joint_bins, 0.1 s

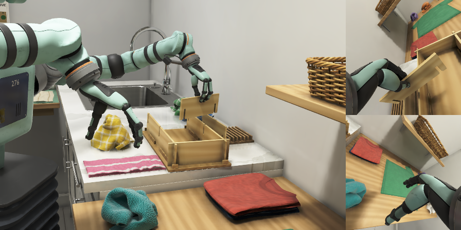R joints 108 76 -75 126 -131 95 -132, 463 -166 203, 0 0 -100, 100 0 0, 81, tips 13 -10 103, 18 89 104, 3 90 105. L joints 48 79 -17 90 115 -88 20, 544 402 163, 2 -1 -100, -91 42 -2, 0, tips 11 -33 104, 18 -45 105, 3 -47 105. Torso joints 240. Base. Camera 721 -806 443, -21 94 -27, 97 23 3

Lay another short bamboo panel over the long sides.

128 128 128 128 128 128 128 255 128 128 128 128 128 128 128 128 128 127 127 130 128 136 125 117 0 128 128 128 128 128 128 128 128 128 128 128 128 128
